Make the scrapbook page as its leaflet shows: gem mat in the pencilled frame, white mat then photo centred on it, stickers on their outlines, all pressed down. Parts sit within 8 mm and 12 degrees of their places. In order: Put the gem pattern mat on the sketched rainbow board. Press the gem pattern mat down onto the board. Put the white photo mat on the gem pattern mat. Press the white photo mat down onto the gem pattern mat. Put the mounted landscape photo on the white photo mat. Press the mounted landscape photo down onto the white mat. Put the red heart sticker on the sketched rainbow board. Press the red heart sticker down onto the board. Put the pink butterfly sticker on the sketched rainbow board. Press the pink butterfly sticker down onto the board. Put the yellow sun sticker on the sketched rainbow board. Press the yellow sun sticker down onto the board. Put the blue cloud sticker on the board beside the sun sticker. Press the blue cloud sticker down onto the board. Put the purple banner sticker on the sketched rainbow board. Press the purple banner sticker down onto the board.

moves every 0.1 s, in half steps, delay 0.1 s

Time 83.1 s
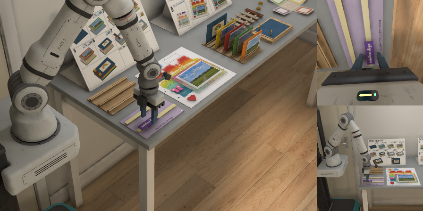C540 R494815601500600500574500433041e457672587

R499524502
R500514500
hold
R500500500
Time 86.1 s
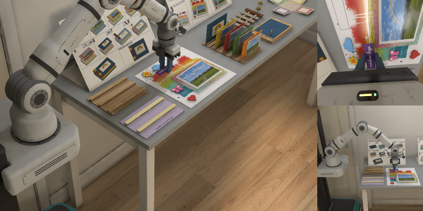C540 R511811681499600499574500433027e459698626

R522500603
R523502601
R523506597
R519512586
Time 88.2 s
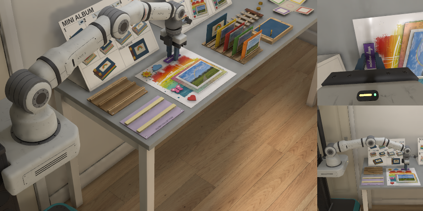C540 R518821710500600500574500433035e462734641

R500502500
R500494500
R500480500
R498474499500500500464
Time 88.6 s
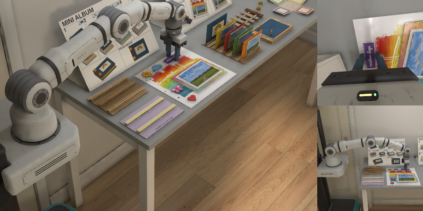C540 R518820710500600500574500433036e462733641

R497480496
hold
R500502500
R500508500
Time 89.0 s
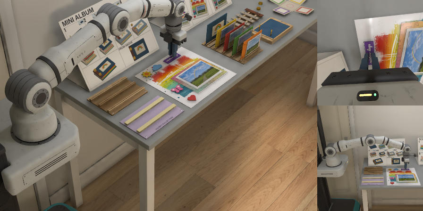C540 R518818710500600500574500433000e462731641

R500512500
R500512500
R500512500
R500512500
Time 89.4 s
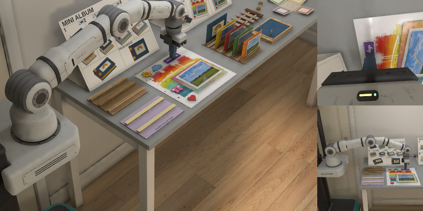C540 R518820710500600500574500433000e462733641

R500516500
R500518500
hold
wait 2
R500506500
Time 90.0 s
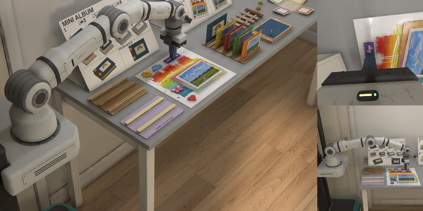C540 R518820710500600500574500433000e462734641

R498494499
R497480496
R493464492500500500513
R480452474
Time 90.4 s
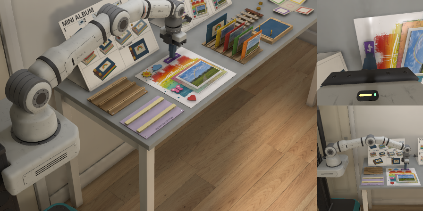C540 R517816709500600500574500433000e462729640

R461446453500500500526
R450442439
R448444435500500500529
R448448435
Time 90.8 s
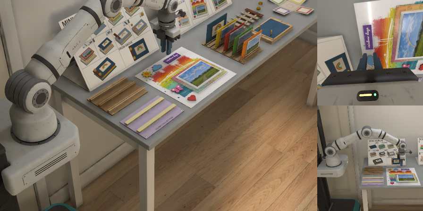C540 R508805698500600500574500433027e455703633

R448448435500500500525
R446446434
R446446434499500502519
R448448435
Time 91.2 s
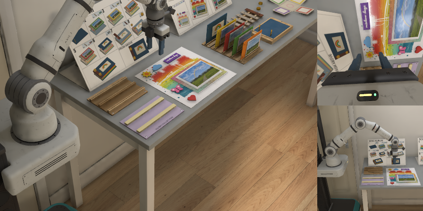C540 R496793684500600501574500433061e447684622

R449448436497500501515
R450450439
R454454445499500502507
R466466460
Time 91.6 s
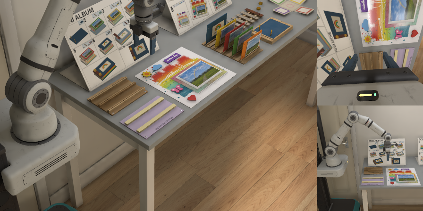C540 R486783671500600500574500433080e437671611

R481480475
R492492489
R497496496
hold
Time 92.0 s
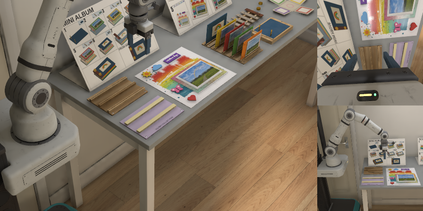C540 R483780667500600500574500433080e435668607

hold
hold
hold
hold
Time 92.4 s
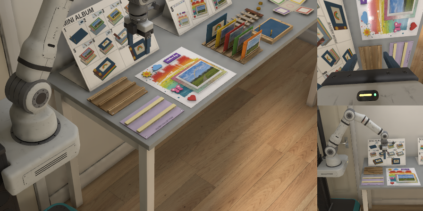C540 R483780667500600500574500433080e435668607

hold
hold
hold
hold
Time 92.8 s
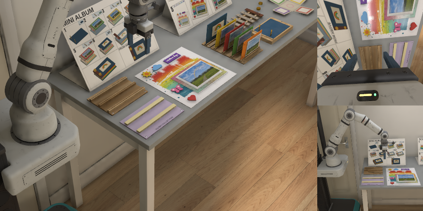C540 R483780667500600500574500433080e435668607

done
